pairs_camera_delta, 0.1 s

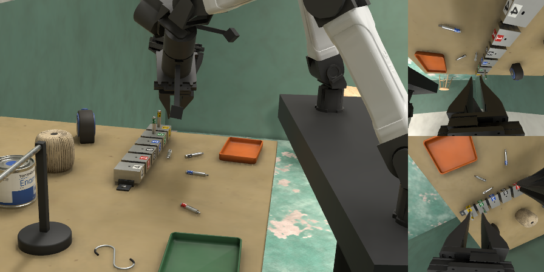R -41 -112 1319, -20 96 20, -60 4 -80, 25. L -60 -45 1206, -12 54 83, -99 -1 -13, 16. Camera 461, 4 -95 -32

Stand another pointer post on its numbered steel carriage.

R: position x=+16 y=-4 z=+8 rotation rx=-1.0 ry=-16.4 rz=-0.7 grip=-1 | L: position x=-8 y=+11 z=+30 rotation rx=+0.1 ry=+5.0 rz=+1.6
